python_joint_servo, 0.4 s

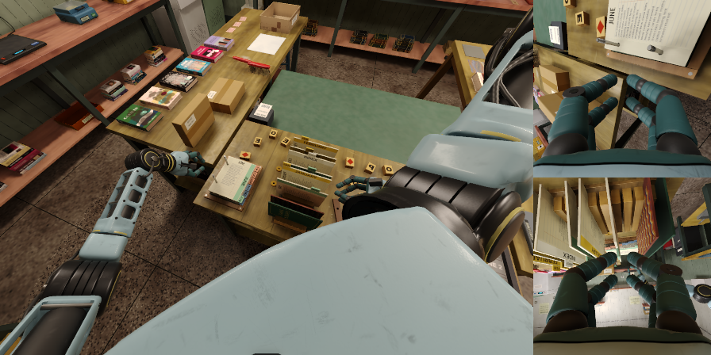R joints -35 122 -67 125 69 62 -100, 202 -374 205, 59 51 -62, -60 80 9, 12, tips 19 -14 130, 19 14 131, -19 14 131, -19 -14 131. L joints 41 10 -43 62 -125 59 160, 596 2 149, 27 -54 -80, -63 53 -57, 11, tips 19 13 131, 19 -14 131, -19 -14 131, -19 14 131. Torso joints 916. Base. Head -30 60. Camera 111 -36 739, 43 -25 -87, -50 -87 0
right.servo_j([-0.615, 2.126, -1.167, 2.175, 1.212, 1.079, -1.743])
right.gripper.move(0.012)
right.move_thumb(0.019, -0.014, 0.130)
right.move_index(0.019, 0.014, 0.131)
right.move_middle(-0.019, 0.014, 0.131)
right.move_ring(-0.019, -0.014, 0.131)
left.servo_j([0.715, 0.173, -0.752, 1.076, -2.178, 1.023, 2.792])
left.gripper.move(0.011)
left.move_thumb(0.019, 0.013, 0.131)
left.move_index(0.019, -0.014, 0.131)
left.move_middle(-0.019, -0.014, 0.131)
left.move_ring(-0.019, 0.014, 0.131)
torso.move(0.916)
base.move(0.000, 0.000, 0.000)
head.move(-0.524, 1.047)

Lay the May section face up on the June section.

right.servo_j([-0.609, 2.052, -1.043, 2.153, 1.338, 0.843, -1.886])
left.servo_j([0.713, 0.174, -0.752, 1.080, -2.178, 1.024, 2.794])
left.move_thumb(0.019, 0.014, 0.131)
